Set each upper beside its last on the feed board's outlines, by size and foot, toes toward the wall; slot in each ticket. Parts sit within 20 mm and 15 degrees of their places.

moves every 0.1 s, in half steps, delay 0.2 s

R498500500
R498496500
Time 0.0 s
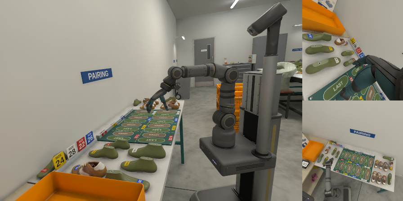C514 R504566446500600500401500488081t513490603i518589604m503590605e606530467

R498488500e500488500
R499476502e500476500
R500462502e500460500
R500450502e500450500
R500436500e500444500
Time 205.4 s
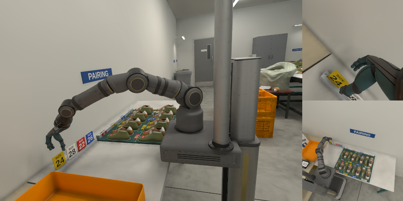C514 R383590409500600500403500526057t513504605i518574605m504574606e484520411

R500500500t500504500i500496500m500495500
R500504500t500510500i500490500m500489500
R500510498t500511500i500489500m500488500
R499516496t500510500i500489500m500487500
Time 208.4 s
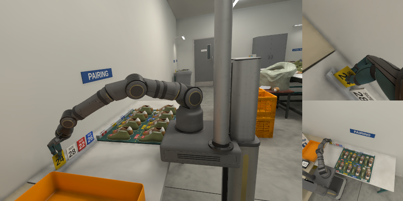C514 R382600407500600500404500527001t513532605i518544606m504546605e482526409

R536440504
R546452513
R548464529
R541480552501500498500
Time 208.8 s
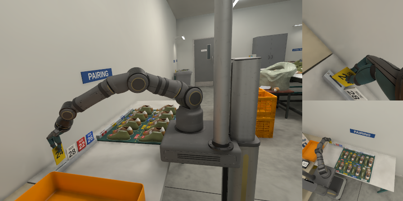C514 R385590407500600500404500527001t512532605i518544606m504547605e485518409

R534488572
R531496593504500499500t502507498i500500499
R530498606
R534498621504500499500
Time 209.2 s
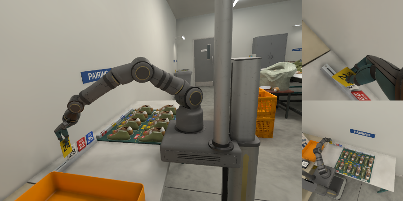C514 R392586413500600501404500527001t512532605i518544606m504547605e490509411

R534498632504500499500
R538500637504500499500
R538500639504500499500
R539500641504500499500
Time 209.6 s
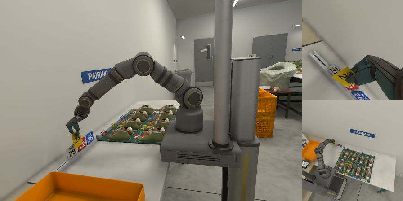C514 R397586431500600503404499526001t513532605i518544606m504547605e493504419

R537498641504500501500
R539500641504500501500
R537498641504500501500
R538500639504500499500
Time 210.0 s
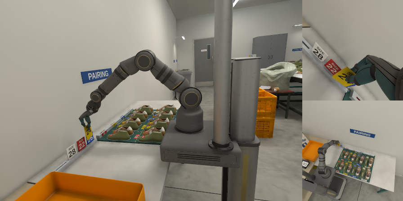C514 R403586453500600505404499526001t513532605i518544606m504547605e495500431

R538500639504500499500
R538500639504500499500
R537498641504500501500
R537498641504500501500
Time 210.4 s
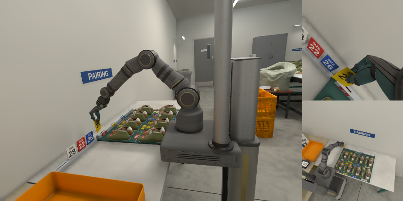C514 R409586476500600507404498526001t513532605i518544606m504547605e498500445

R536500639504500501500
R533502636504500501500
R528504631504500501500
R514508618504500501500
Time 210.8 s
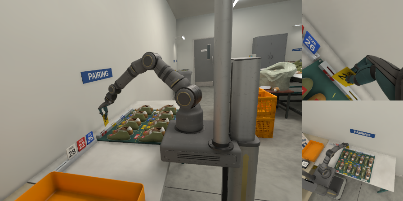C514 R415586498500600510404498526001t513532605i518544606m504547605e502503458

R502512600
R487520581
R478526561
R480528538
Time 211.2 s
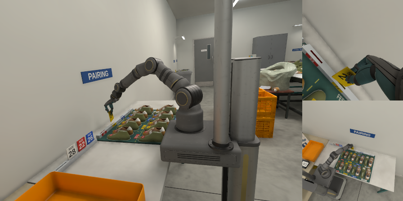C514 R418587518500599512403497526001t513532605i518544606m504547605e504510468

R488526519t502507498i500499499
hold
R499508502
hold
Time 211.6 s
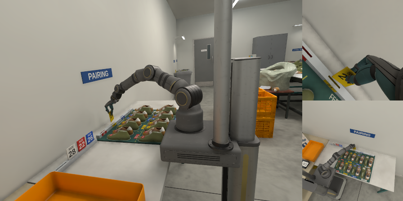C514 R415591526500599512403497526001t513532605i518544606m504547605e501520472

R500500500500498500500
hold
hold
hold
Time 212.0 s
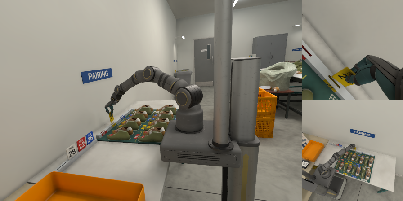C514 R415592526500599512403497526001t513532605i518544606m504547605e500521472

R500500498500504500500
R500504498500506500500
R499506496500512500500
R499510496500514500500
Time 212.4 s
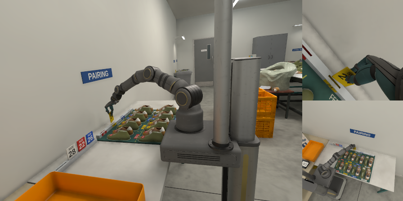C514 R415593526500599512404497526001t513532605i518544606m504547605e500521472

R500510498500512500500
R500510498500508500500
hold
hold
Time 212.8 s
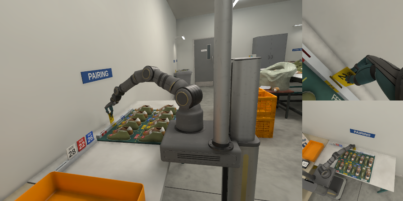C514 R415594525501599512405497532001t513532605i518544606m504547605e499520471

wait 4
R500500498
hold
hold
hold
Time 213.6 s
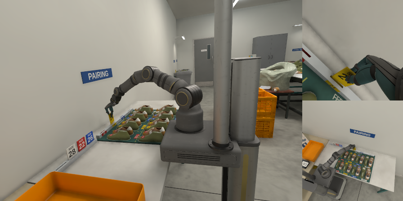C514 R415595525501599512406497533001t513532605i518544606m504547605e498520470

hold
R502500501
hold
R502502501
R500504502
R500508502
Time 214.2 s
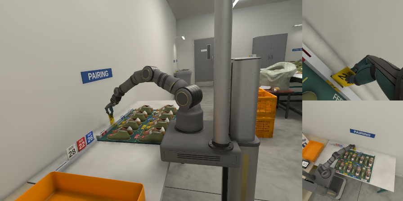C514 R415595525501599512406497533001t513532605i518544606m504547605e499520470

R500508502
R500510500
hold
hold
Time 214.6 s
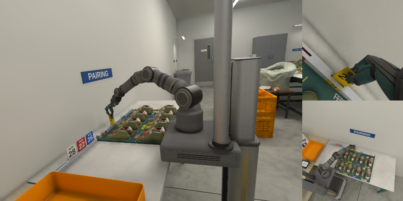C514 R415596526501599512406497533001t513532605i518544606m504547605e498521471

hold
hold
R500498498500504500500
R501498498500506502500
R501500496500508502500
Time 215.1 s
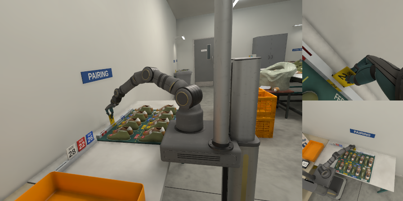C514 R415597525501599512406497533001t513532605i518544606m504547605e498521471

R501502498499508502500
R500508500493506504500
R501514506488504503500
R502518510484502504500
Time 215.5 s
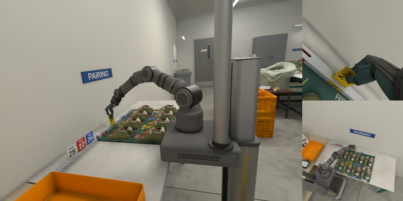C514 R415597525500599512407496537001t513532605i518544606m504547605e498520470

R503518512484500504500
R504516509486500503500
R504512507491500504500
hold
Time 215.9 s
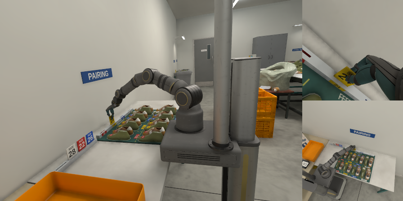C514 R415600526498600504408497539001t513532605i518544606m504547605e499523472

hold
hold
hold
Rt501503499
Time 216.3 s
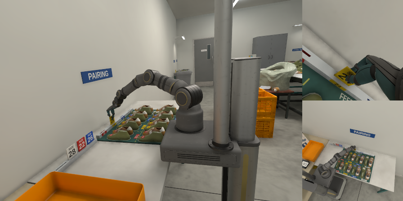C514 R415601527497600501408497539001t513532605i518544606m504547605e500526474

Rt500499500i500501500m500499500
Rm500501500
Rt500499500i500502501m500502500
Rt500499500i500504501m500503500
Rt500498500i500505501m500504500
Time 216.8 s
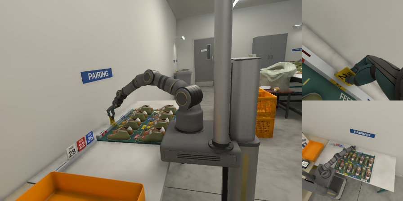C514 R415601527497600501408497539003t513530605i518543606m504547605e500526474

Rt500493499i500512500m500509500
Ri500512500m500507500
Ri500506498m500503500
Rt500498500i500501499
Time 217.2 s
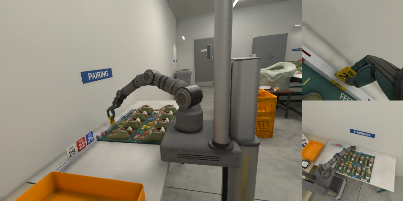C514 R415601527497600501408497539014t513526605i518552607m504554605e500526474

hold
hold
R500494500
R500484500t500501500
